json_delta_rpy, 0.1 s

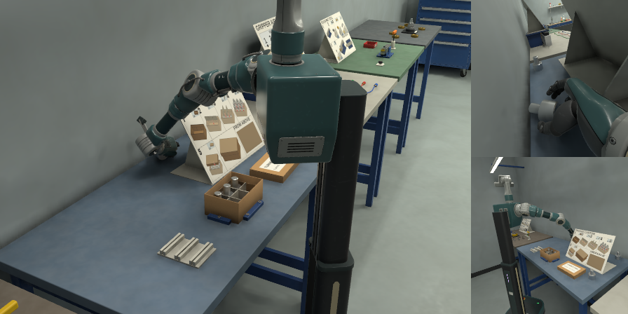R 407 -721 38, 29 -69 -66, -89 -45 8, 61, tips 15 10 124, 24 86 126, 7 85 125, -10 40 66, -21 39 60. Base. Camera 266 1119 878, -8 -90 -43, -100 8 0

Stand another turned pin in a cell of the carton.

{"arm": {"position": {"x": -0.4, "y": 0.8, "z": -2.9}, "grip": 0.65}}
